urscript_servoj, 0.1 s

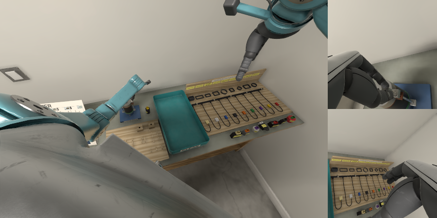R joints 90 5 -63 95 51 -112 73, 458 22 577, 0 0 -100, 100 0 0, 96, tips 15 -12 123, 21 106 124, 4 106 125. L joints 17 28 -4 73 -10 -85 84, 423 526 170, 0 3 -100, -6 -100 -3, 0, tips 15 -35 124, 16 -56 126, 7 -44 64. Torso joints 592. Base. Camera 76 41 782, 51 33 -79, 55 -84 0
servoj([1.5666, 0.0832, -1.0921, 1.6497, 0.8961, -1.9465, 1.2697]) # right
rq_move(0) # right
set_thumb([0.015, -0.012, 0.123]) # right
set_index([0.021, 0.106, 0.124]) # right
set_middle([0.004, 0.106, 0.125]) # right
servoj([0.2950, 0.4943, -0.0693, 1.2823, -0.1808, -1.4910, 1.4641]) # left
rq_move(255) # left
set_thumb([0.015, -0.035, 0.124]) # left
set_index([0.016, -0.056, 0.126]) # left
set_middle([0.007, -0.044, 0.064]) # left
set_torso([0.592])
set_base([0.000, 0.000, 0.0000])

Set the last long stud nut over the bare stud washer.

servoj([0.2953, 0.4927, -0.0706, 1.2751, -0.1825, -1.4839, 1.4664]) # left
set_thumb([0.016, -0.042, 0.122]) # left
set_index([0.017, -0.049, 0.123]) # left
